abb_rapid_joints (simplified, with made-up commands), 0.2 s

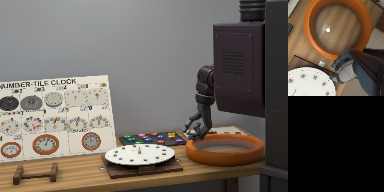R joints 77 58 -100 133 63 -69 -146, 394 -124 878, 54 54 -64, -45 -46 -77, 15, tips 12 26 105, 20 53 106, 5 53 105, -8 34 56, -18 33 50. Torso joints 662. Base. Camera -662 993 1276, 74 -65 -17, -67 -74 -4
MoveAbsJ [77.2,57.9,-100.5,132.9,62.7,-68.6,-145.6], v10, fine, tool0;
g_MoveTo 14.7;
Set_thumb [12.1,25.9,104.8];
Set_index [19.6,53.2,105.8];
Set_middle [5.4,53.1,105.1];
Set_ring [-8.5,33.6,55.5];
Set_little [-18.2,32.8,49.9];
Set_torso [661.6];
Set_base [0.0,0.0,0.0];

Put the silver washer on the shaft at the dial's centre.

MoveAbsJ [77.1,58.0,-100.5,132.9,62.7,-68.5,-145.6], v20, fine, tool0;
g_MoveTo 14.4;
Set_thumb [12.1,26.0,104.8];
Set_index [19.6,53.1,105.8];
Set_middle [5.4,53.2,105.1];
Set_ring [-8.5,33.3,55.7];
Set_little [-18.0,32.9,49.9];
Set_base [0.0,-0.3,0.0];
